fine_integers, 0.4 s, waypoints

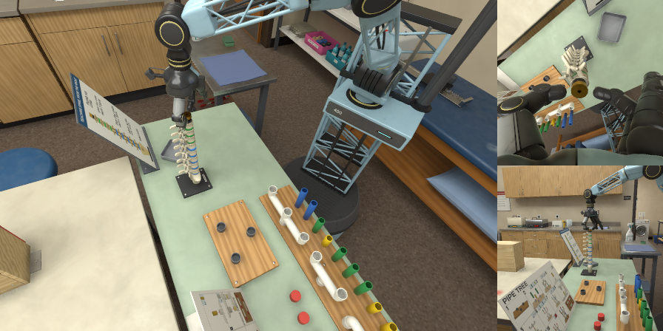R 702 -389 380, 0 0 -100, -86 -51 0, 44, tips 0 -35 158, 30 115 166, 0 32 160, -30 115 165. Base. Camera 1106 129 934, -53 -34 -78, -62 78 8
70191,-38933,37988,-27311,15506,-26,4408,0,-3504,15756,3034,11451,16557,0,3234,16002,-3034,11479,16524,0,0,0

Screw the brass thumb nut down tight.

70229,-38935,41348,-27314,15502,-24,4432,0,-3540,15731,3034,12646,15541,0,3247,15993,-3034,12490,15657,5,-5,-2
